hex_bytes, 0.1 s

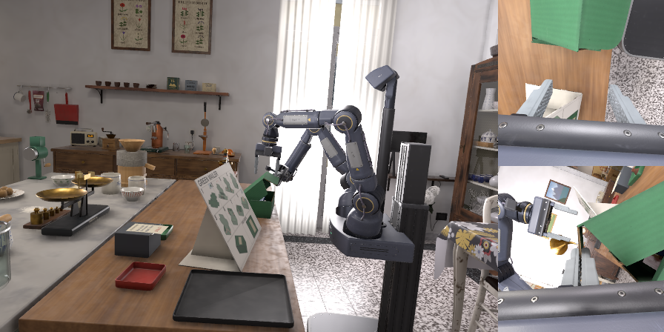R 144 301 1745, -36 -11 -93, -42 91 5, 2. L 87 248 1513, -6 100 1, 99 6 -11, 76. Base. Camera 463, 1 15 99, 100 -6 0

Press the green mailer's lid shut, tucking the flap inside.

7E684B7FF86A7F5661FFF88F7FD8048088058104F5800800800
